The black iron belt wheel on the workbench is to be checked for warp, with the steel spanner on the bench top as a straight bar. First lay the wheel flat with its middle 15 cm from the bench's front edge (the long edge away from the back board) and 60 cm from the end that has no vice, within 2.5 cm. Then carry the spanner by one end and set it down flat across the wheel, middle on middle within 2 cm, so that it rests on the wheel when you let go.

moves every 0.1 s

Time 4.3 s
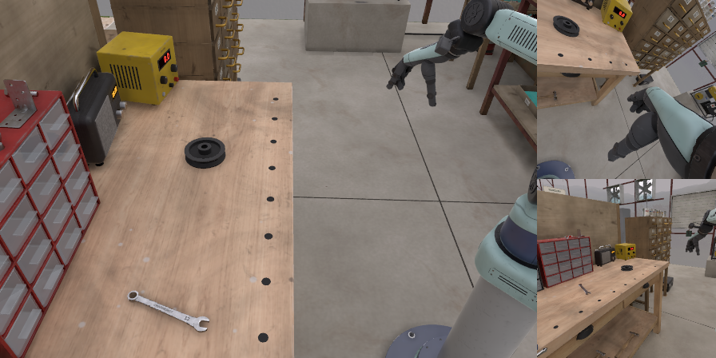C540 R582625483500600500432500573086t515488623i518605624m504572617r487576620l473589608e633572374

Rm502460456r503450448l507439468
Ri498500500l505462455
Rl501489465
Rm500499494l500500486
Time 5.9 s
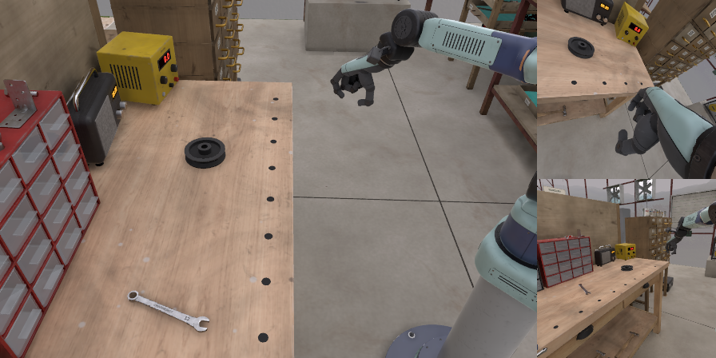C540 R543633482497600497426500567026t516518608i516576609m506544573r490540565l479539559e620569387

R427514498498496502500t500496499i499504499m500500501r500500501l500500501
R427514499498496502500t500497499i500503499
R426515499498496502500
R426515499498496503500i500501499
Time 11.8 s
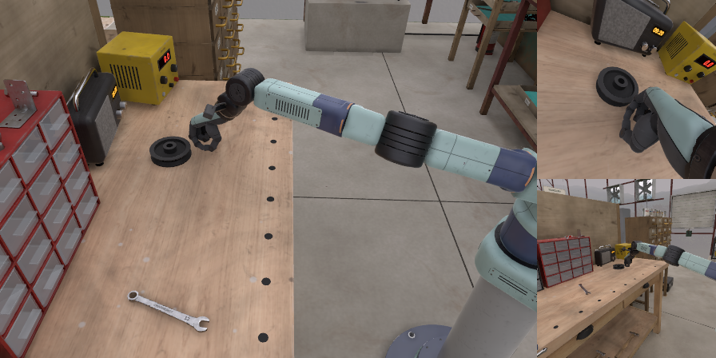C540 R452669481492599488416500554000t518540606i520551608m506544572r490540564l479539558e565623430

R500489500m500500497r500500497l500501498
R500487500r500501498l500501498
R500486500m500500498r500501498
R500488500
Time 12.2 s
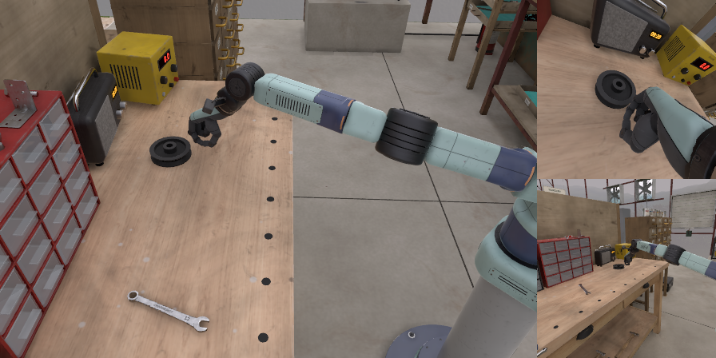C540 R452665481492599488416500554000t517540606i520551608m506544569r490541561l479540555e566622431

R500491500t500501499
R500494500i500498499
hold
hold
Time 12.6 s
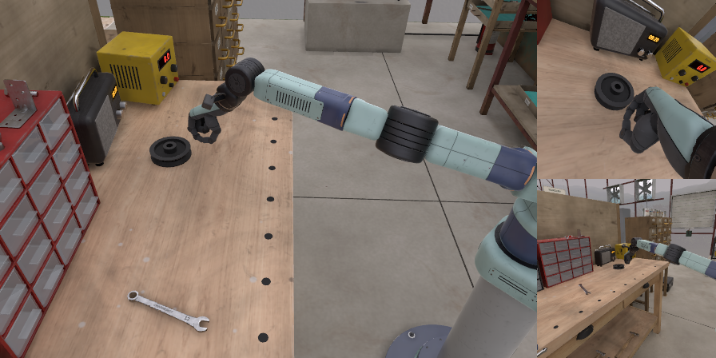C540 R452663481492599488416500554000t517539606i519551608m506544568r490541561l479540555e566621432

hold
hold
R498500500499501501500t500499500i500501500
R496500500497503502500t499491502i498512501m500500502r500500502l500500502
R492500501495505504500t498482502i497522500r500499505l500500503
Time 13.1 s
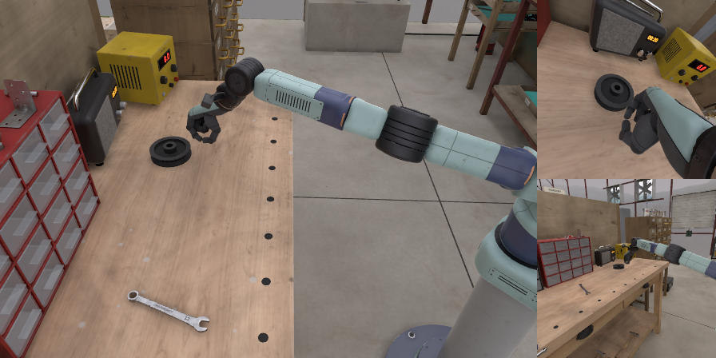C540 R451663481491599486417500555001t517534607i518558608m506544569r490541562l479540556e566622432

R489500501493508506500t498480501i497523499m500500502
R485500501492511509500t499485499i498517499m500500504r500500502l500500502
R483500501490513510500i499508500m500500504r500500501
R482500502490514511500
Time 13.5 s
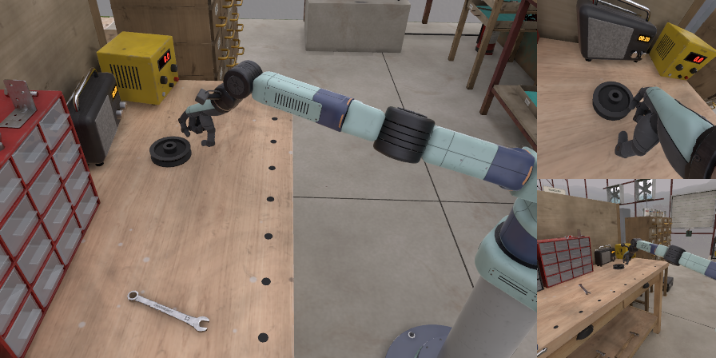C540 R446662481480596479424498565030t515516607i516578608m506543574r490540566l478540559e566624435

R482499502490514512500l500499501
R481499500491514512500
R481500500491514513500
R481500500491513513500l501500500
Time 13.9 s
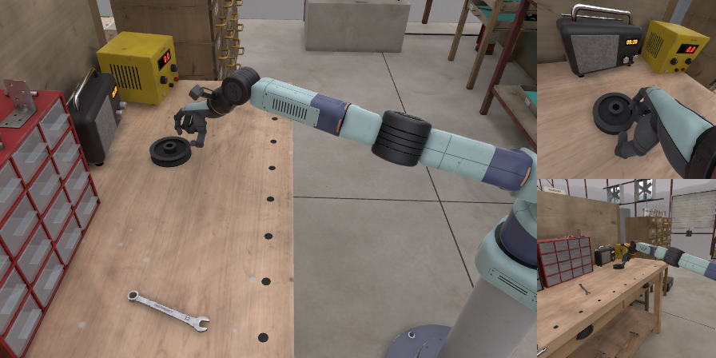C540 R439662481463589474435496576030t515516607i516579608m506544574r490540566l478539560e565626435

R482500500492513513500
R482499500493513513500
R482500500493513513500
R485500500494511512500
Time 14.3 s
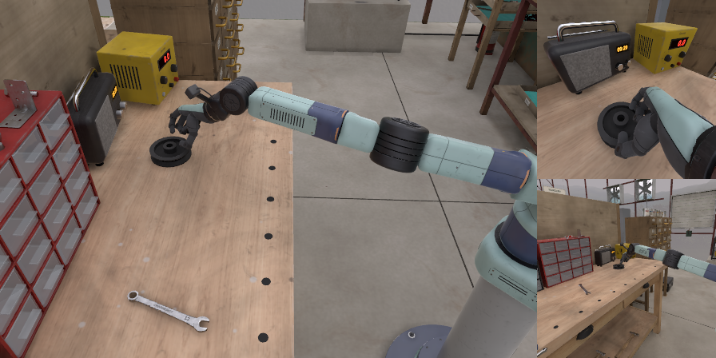C540 R433661481447580473448494585030t515516607i516579608m506544574r490540566l479539559e564629434

R488500499496509510500
R492499499498506507500
R495500500
R497501501499502502500
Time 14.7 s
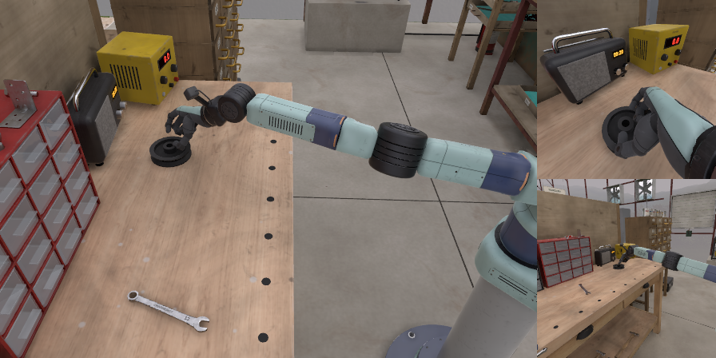C540 R430661481439575475454493589030t515516607i516579608m506544574r490540566l479539559e564632432

hold
hold
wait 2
R498502500
R497506500
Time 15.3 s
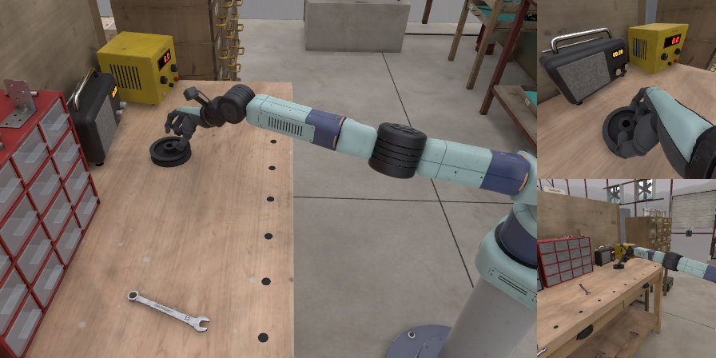C540 R429661481439575475455493589030t515516607i516579608m506544574r490540566l479539559e563632433

R494512500
R493517500
R493519501
R496518501
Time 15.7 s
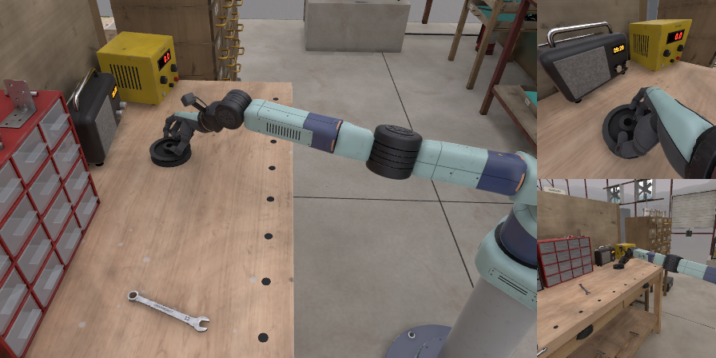C540 R428666481439575475455493589030t515516607i516579608m506544574r490540566l479539559e563637437

R498513500
R499510500
hold
Rt501505500i501495500
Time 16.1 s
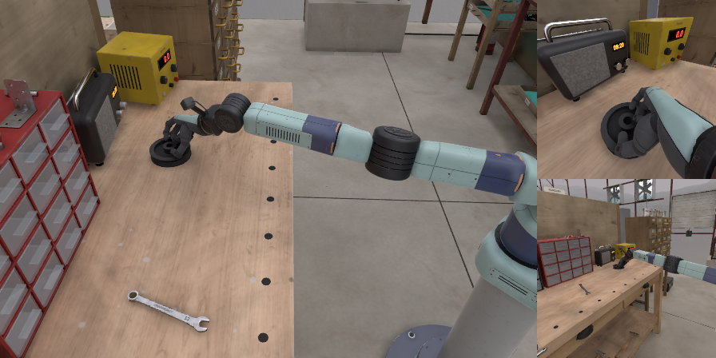C540 R427668481439575476455492589030t516516607i516579608m506544574r490540566l480539559e563638438

hold
hold
Rt500503500i500495500
Ri500495500
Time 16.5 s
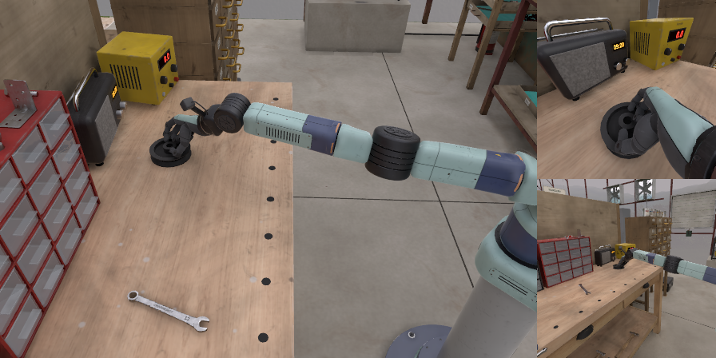C540 R427668481440576476455492589023t516521607i517573608m506544574r490540566l480539559e563638439

Ri500495500
Rt501502500i501495500
Rt501503500i501495500
Rt500504499i500500499
Rt500503498i501496498
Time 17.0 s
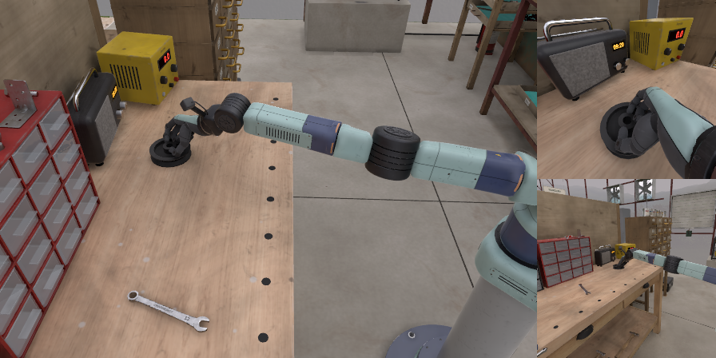C540 R427668482440576476455492589018t517523607i517568608m506544574r490540566l480539559e563638439

Rt500511495i502488494m500500497r500501498l499500498
Rt501519493i503481491r500500497l500500497
Rt501521491i503480489m500500497
Rt502522491i504479489m500500497r499500497l500500497
Rm500500497r499500497
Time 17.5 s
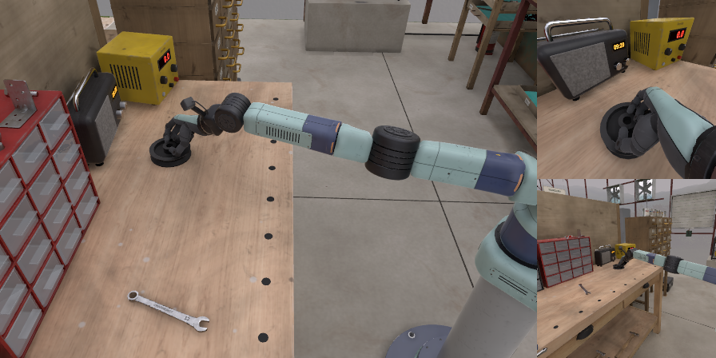C540 R427668482440576476454492589017t517523607i517568608m506544570r490540563l479539556e563638439

Rm500500497r500500497l500500498
Rt500522490m500500497r500501497l500501498
hold
R499506497m500500497r500501497l500501498
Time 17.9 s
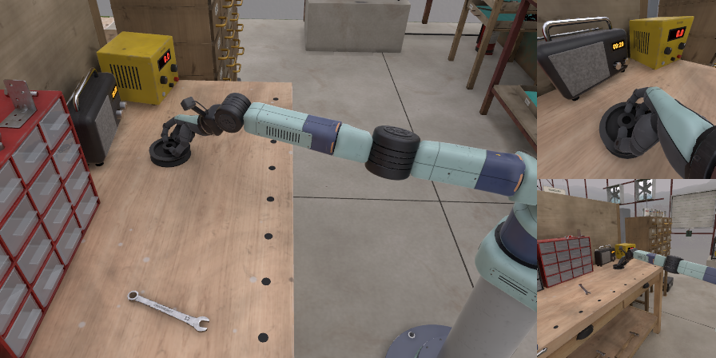C540 R428668482439576475455493589017t519523607i522566608m506544567r490541560l478540554e563638439

R501505495e499493487
R505504491498499500500t501522490m500500497r500501497l500501498
R512504484497497500500
R520504478496496499500
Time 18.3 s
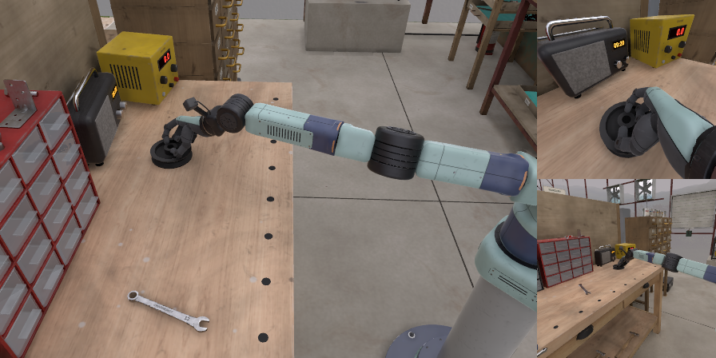C540 R429668480440575474454494588016t518524607i523567609m506544563r490542557l478542552e563634433

R526504473496495498500m500501499r500501499l500500499
R529504471496495498500
R530504469496495498500
R532504467496494498500
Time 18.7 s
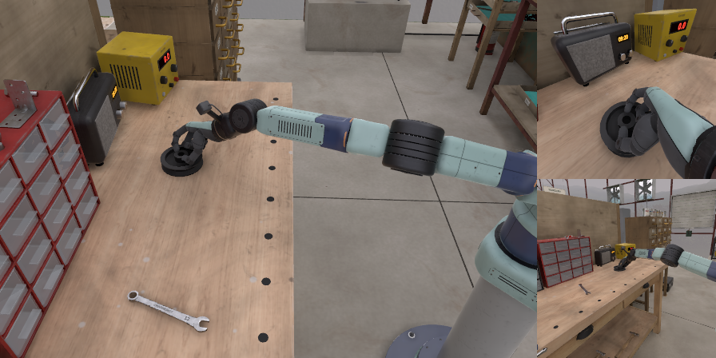C540 R438668471443575468448498586016t517524608i523567609m506545562r490542556l478542551e566621419

R534505465497493499500
R535505463498492499500e520462469
R537505462498492499500t504521489i498479487r500501499e520469466
R537505461499492499500e519477462
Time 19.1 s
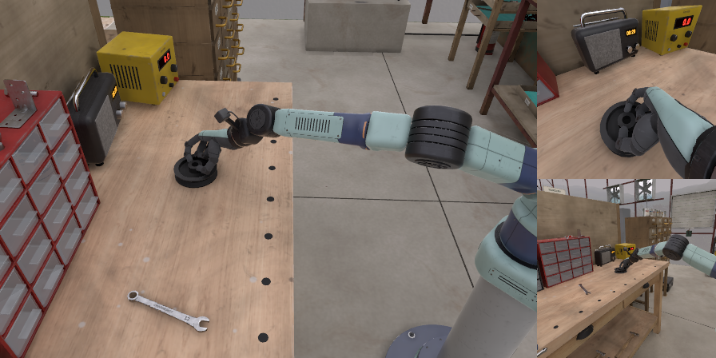C540 R449668460447576462441499581016t517524608i524567609m506545562r489543556l478542551e572608409

R538505461498491500500e520479464
R537505461498491500500e520482465
R537504462498491500500t505521489e521483466
R536504463498492500500
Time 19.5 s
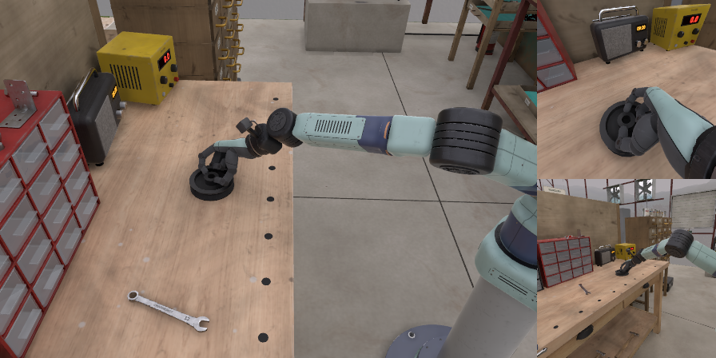C540 R461668448451576457434499575016t518524608i524567609m506545562r489543556l478542551e578602398

R532504466498493500500
R527504471498494500500
R519504479498495500500
R513504485
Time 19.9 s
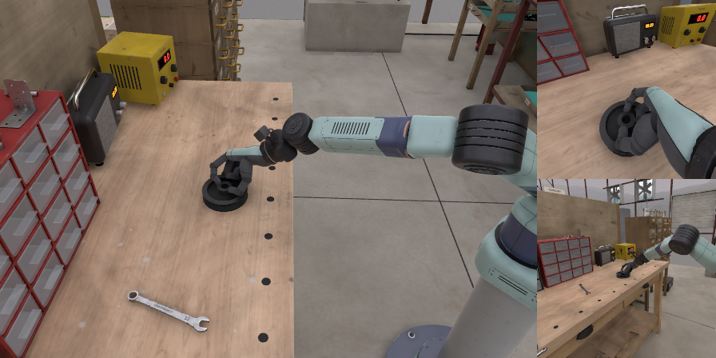C540 R469668440454576454429499570016t518524608i524567609m506545562r489543556l478542551e584597391

Rt506521489i498478486
hold
Ri499478487
Ri504479489
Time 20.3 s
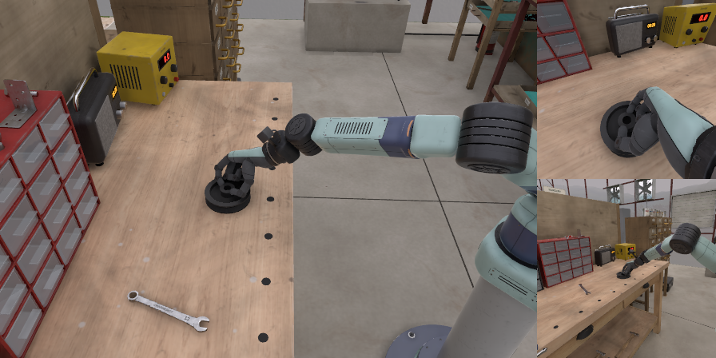C540 R470668439454576454428499569017t519524608i518568609m506545562r490543555l478541550e585596391

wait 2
Rt502511496i501488495
Rt499500500i500499500
Rt500498500i500502500
Rt500495501i500504500
Rt499491500i499511499m500499503r500499502l500499502
Rt497492500i498511499m500499507r501496504l501498506
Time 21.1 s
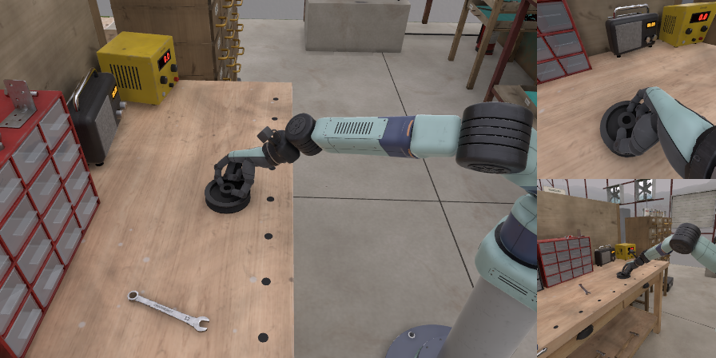C540 R470668439454576454428499570025t519519608i517573609m506544563r490543556l478541551e585596391

Rt497496499i498506499m500498507r500499507
Ri499501499m500500506r500499507l502498506
R500502499m500500505r500502509l501500507
R500498499r500501509l501500507
